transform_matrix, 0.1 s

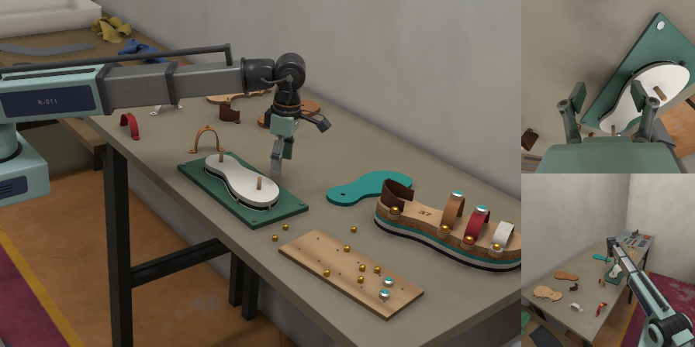R 585 -471 65, 0 0 -100, -84 -55 0, 73. Base. Camera -339 -1517 795, 56 68 -48, 79 -61 7
matrix: 0.547 -0.837 -0.001 0.585 -0.837 -0.547 0.005 -0.471 -0.004 -0.002 -1.000 0.065; gripper: 0.073
base: 0.000 0.000 0.000

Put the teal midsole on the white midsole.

matrix: 0.806 -0.592 -0.002 0.639 -0.592 -0.806 0.004 -0.517 -0.004 -0.002 -1.000 0.063
